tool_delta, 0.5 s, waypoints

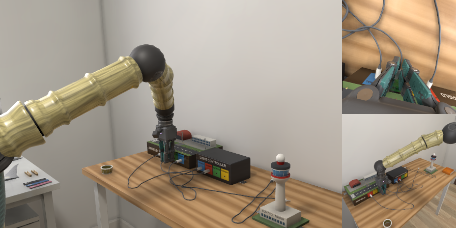R -45 555 1655, -1 100 1, -61 -1 79, 10. Camera 594, -1 21 98, 100 5 0

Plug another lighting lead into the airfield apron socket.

R486500500500500500490
